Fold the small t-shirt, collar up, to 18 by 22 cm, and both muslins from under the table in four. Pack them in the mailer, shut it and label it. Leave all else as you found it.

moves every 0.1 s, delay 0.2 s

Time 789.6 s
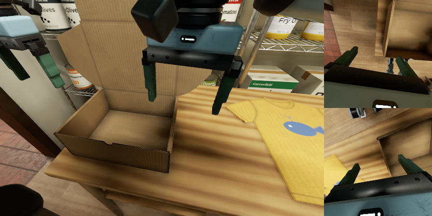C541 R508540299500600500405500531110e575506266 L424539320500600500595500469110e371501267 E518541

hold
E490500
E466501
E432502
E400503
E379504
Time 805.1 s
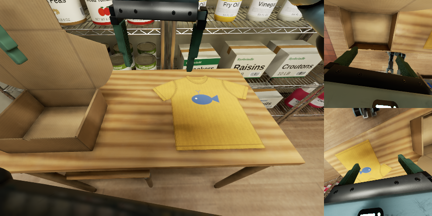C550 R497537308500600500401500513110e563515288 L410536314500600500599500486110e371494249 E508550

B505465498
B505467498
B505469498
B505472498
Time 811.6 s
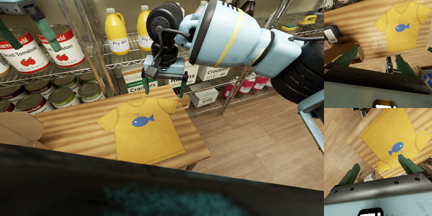C550 R500580333500600500401500513110e570536303 L412541338501600501599499490110e378494267 E508550

L485497494502494499500e491502486
L483498493502493498500e489505485
L482496492503492498500e489505482
L481500491503491497500e488507483
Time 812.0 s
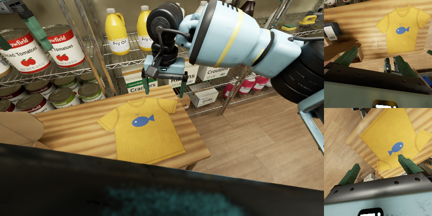C550 R500581333500600500401500513110e570536303 L406541336502600504600498498110e375495262 E508550

L481500491503491497500e487509481
L481499490503491496500e487510480
L482504490502491496500e487513482
L483504490503490495500e486515481
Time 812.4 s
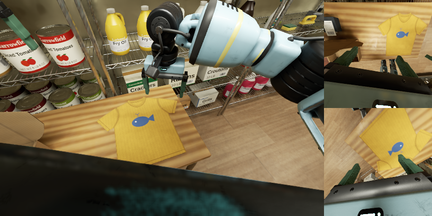C550 R500580333500600500401500513110e570536303 L398540333506599509599493511110e370498254 E508550

L485505490503490494500e486516481
L487508490503491494500
L489509492502492494500
L492511493502492493500
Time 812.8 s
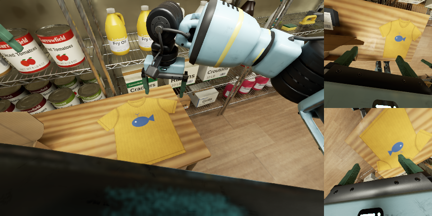C550 R500580333500600500401500513110e570536303 L391542328512598515596484525110e363506246 E508550

L495512494502493492500
L499512495502494492500e489525491
L502513497501494492500e490526495
L506513499501495492500e491527498
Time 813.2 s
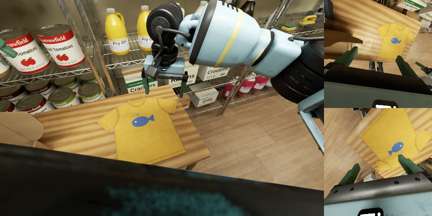C550 R500580333500600500401500513110e570536303 L387547325521596520590473534110e358516241 E508550

L510513501501496492500e492527500
L514512502501497492500e493527503
L518510504501498492500e494526506
L521508505501499493500e496524510
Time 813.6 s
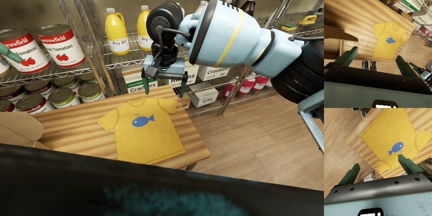C550 R500580333500600500401500513110e570536303 L390553325531592524583462540110e355527241 E508550

L523507506501500494500e498521513
L526506506501501494500e499519514
L527502506502502495500e500517516
L529500506502502496500e500516519
